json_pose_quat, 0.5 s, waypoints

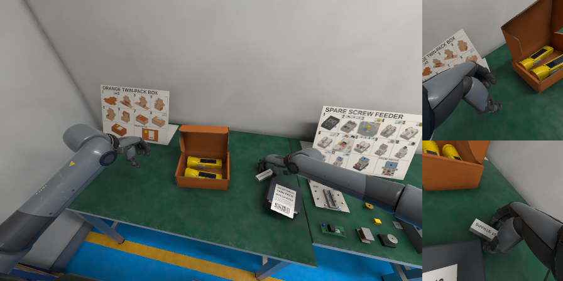R 608 -174 818, -10 14 -99, 79 61 0, 46, tips 17 16 124, 26 78 125, 6 78 124, -15 78 121. L 485 345 974, 1 -14 -99, -100 1 -1, 44, tips 17 -16 124, 26 -77 125, 6 -77 125, -15 -77 121. Base. Head 9 43. Camera 132 13 1444, 72 12 -68, 16 -99 0
{"right": {"position": [0.608, -0.174, 0.818], "rotation": [0.077, -0.437, -0.895, -0.039], "gripper": 0.046, "thumb": [0.017, 0.016, 0.124], "index": [0.026, 0.078, 0.125], "middle": [0.006, 0.078, 0.124], "ring": [-0.015, 0.078, 0.121]}, "left": {"position": [0.485, 0.345, 0.974], "rotation": [0.048, 0.701, -0.709, 0.054], "gripper": 0.044, "thumb": [0.017, -0.016, 0.124], "index": [0.026, -0.077, 0.125], "middle": [0.006, -0.077, 0.125], "ring": [-0.015, -0.077, 0.121]}, "base": [0.000, 0.000, 0.000], "head": [0.159, 0.750]}

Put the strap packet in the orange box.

{"right": {"position": [0.608, -0.174, 0.817], "rotation": [0.078, -0.437, -0.895, -0.038], "gripper": 0.025, "thumb": [0.017, 0.026, 0.124], "index": [0.025, 0.064, 0.125], "middle": [0.006, 0.070, 0.125], "ring": [-0.015, 0.069, 0.121]}, "head": [0.162, 0.749]}
